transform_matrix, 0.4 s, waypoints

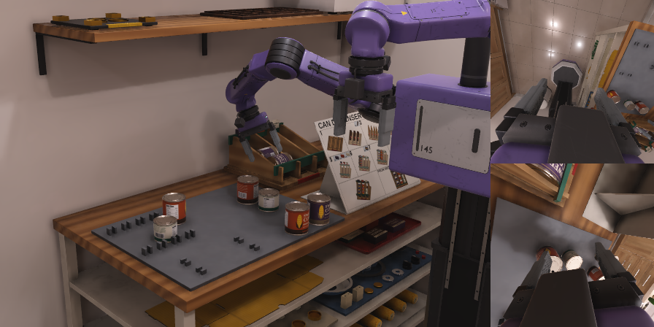R 128 -613 1037, -21 35 -91, -52 75 41, 86. L 489 -17 1288, 0 0 -100, 0 -100 0, 94. Base. Camera 1449 621 1599, -67 -67 -31, -71 70 1
right matrix: -0.827 -0.522 -0.211 0.128 -0.562 0.750 0.348 -0.613 -0.024 0.406 -0.914 1.037; gripper: 0.086
left matrix: 1.000 0.000 -0.001 0.489 0.000 -1.000 0.001 -0.017 -0.001 -0.001 -1.000 1.288; gripper: 0.094
base: 0.000 0.000 0.000

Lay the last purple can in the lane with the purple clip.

right matrix: -0.550 -0.832 -0.068 0.158 -0.658 0.382 0.649 -0.532 -0.514 0.402 -0.758 1.039
left matrix: 1.000 0.000 -0.001 0.489 0.000 -1.000 0.000 -0.017 -0.001 0.000 -1.000 1.288
base: 0.000 0.000 0.001
